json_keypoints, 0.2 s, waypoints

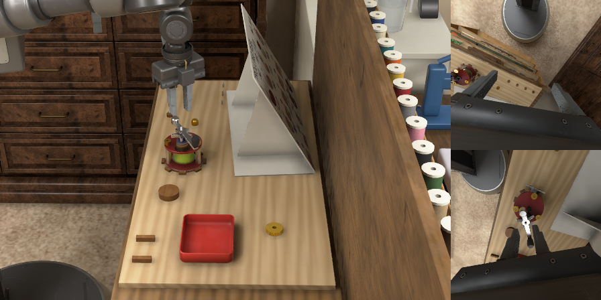R 465 -239 1046, 0 0 -100, 94 35 0, 27. L 307 77 1149, 0 0 -100, 0 100 0, 110. Base. Camera 243 -1721 1912, 18 82 -55, 98 -22 -1
{"right": {"points": [464.6, -238.1, 1165.6, 443.1, -246.7, 1045.6, 486.8, -230.3, 1045.6]}, "left": {"points": [307.0, 76.8, 1269.0, 307.0, 141.8, 1149.0, 307.1, 11.8, 1149.0]}, "base": [0.0, 0.0, 0.000]}

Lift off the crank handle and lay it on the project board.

{"right": {"points": [464.8, -239.0, 1144.3, 443.2, -247.6, 1024.3, 486.9, -231.2, 1024.3]}, "left": {"points": [307.2, 76.6, 1268.9, 307.2, 141.6, 1148.9, 307.3, 11.6, 1148.9]}, "base": [0.1, 0.0, 0.000]}
